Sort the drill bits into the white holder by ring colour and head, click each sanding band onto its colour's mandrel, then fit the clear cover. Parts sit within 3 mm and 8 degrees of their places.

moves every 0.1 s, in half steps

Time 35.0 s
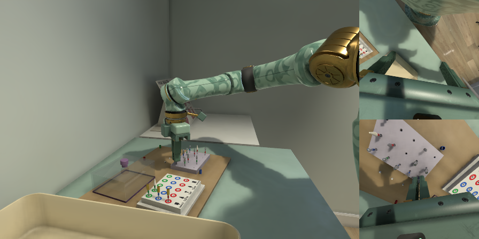C514 R501571411501600500539500408005e566508441 L570504293501600500540500408110e582450222

R500472500
R499450496
R500430488
R495426468
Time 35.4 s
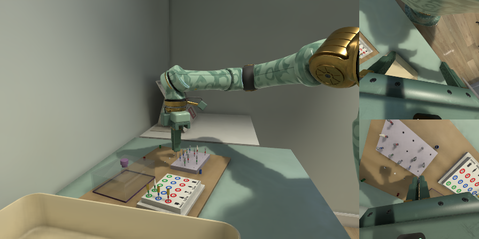C514 R500560410500600500539500408005e566507441 L570504293501600500540500408110e582450222

R489440435
R485460407
R483480393
R482492391
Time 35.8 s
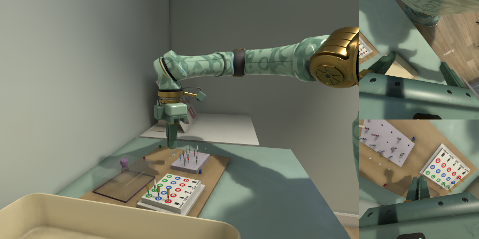C514 R497553391501600501539501408005e554493437 L570504293501600500540500408110e582450222

R482498391
R483502395e427436442
R482512402
R486524419
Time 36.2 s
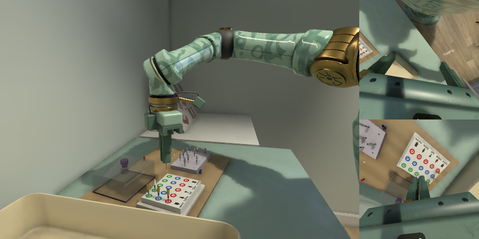C514 R494554372501600501539501408005e539479425 L570504293501600500540500408110e582450222

R491538451
R497540478
R499530494
R498514500
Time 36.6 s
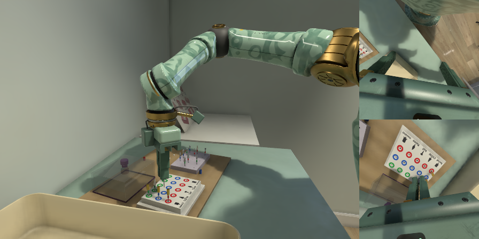C514 R493562365501600500539500408005e533478418 L570504293501600500540500408110e582450222

R500506500
hold
hold
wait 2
R500504500
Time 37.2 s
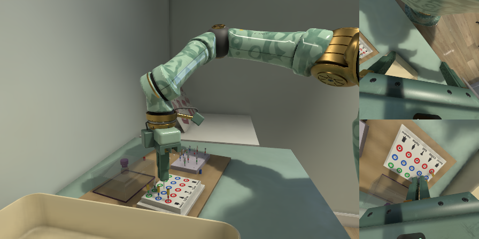C514 R493562365501600500539500408005e533478418 L570504293501600500540500408110e582450222

R500508500
R502510500
R502510500
R502510500
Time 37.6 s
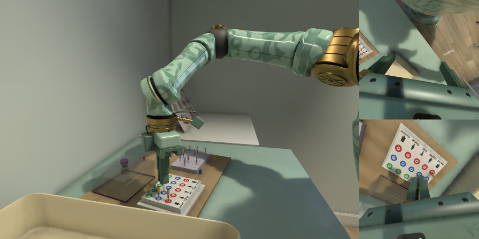C514 R493564365501600500539500408005e532479418 L570504293501600500540500408110e582450222

R500510500
R500512500
R500512502
R500510502
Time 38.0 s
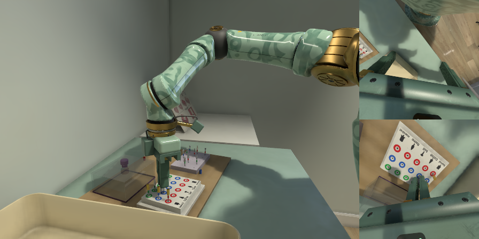C514 R493567365501600500539500408005e532479417 L570504293501600500540500408110e582450222

R502508500
R502506500
hold
hold
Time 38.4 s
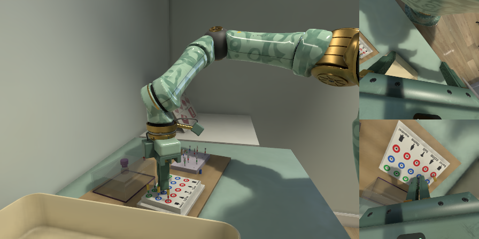C514 R493568365501600500539500408005e531480417 L570504293501600500540500408110e582450222

R500498500500500502512
hold
R502498500500500500500
hold
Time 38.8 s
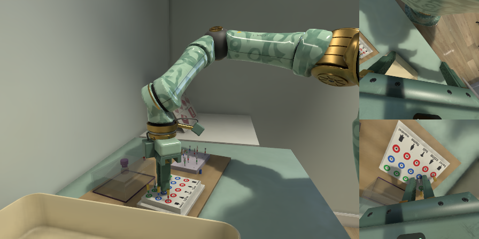C514 R493568365500600500539500408017e531480417 L570504293501600500540500408110e582450222

hold
R500484500
R500458502e512494512
R509450521
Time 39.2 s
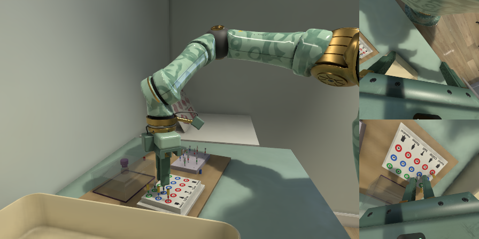C514 R493563366500600500539500408017e532479418 L570504293501600500540500408110e582450222

R521464549
R531484576
R538496594
R543502601
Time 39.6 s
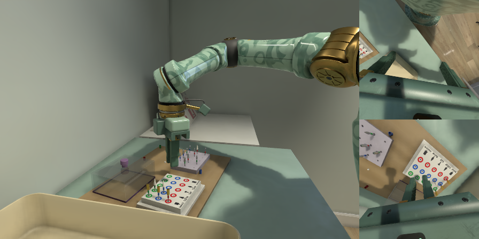C514 R499559382500600500539500408017e545485431 L570504293501600500540500408110e582450222

R545504603
R543504603
R541504603e597590526
R541502605
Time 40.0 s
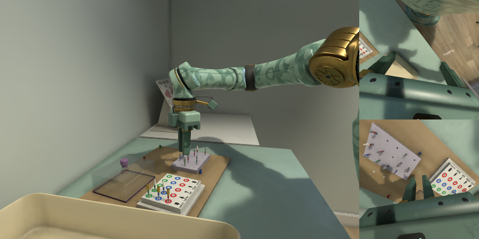C514 R508560403500600499539499408017e567506441 L570504293501600500540500408110e582450222

R543502605
R543502605
R543502605
R540508595
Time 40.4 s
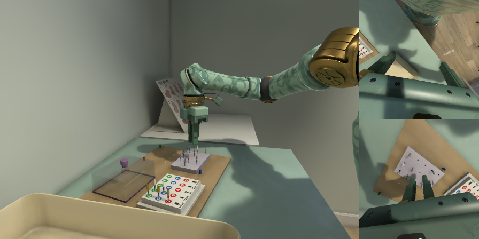C514 R515560422500600499539500408017e584517442 L570504293501600500540500408110e582450222

R534516582
R522530555
R510546527
R503548506
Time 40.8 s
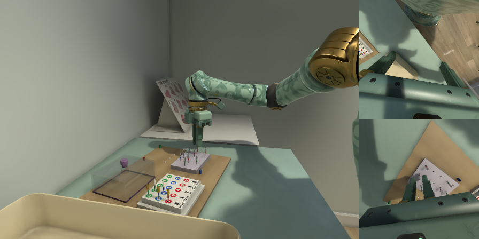C514 R520566433500600500539500408017e591523440 L570504293501600500540500408110e582450222

R500536500e502528488
R500518500
hold
hold
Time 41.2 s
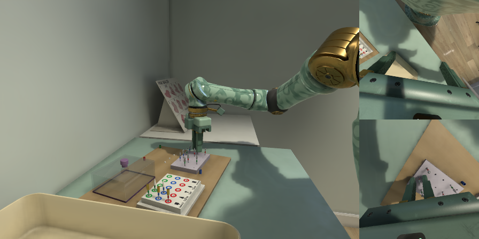C514 R520571433500600500539500408017e591527438 L570504293501600500540500408110e582450222

R500498500500500500483
hold
hold
hold
hold
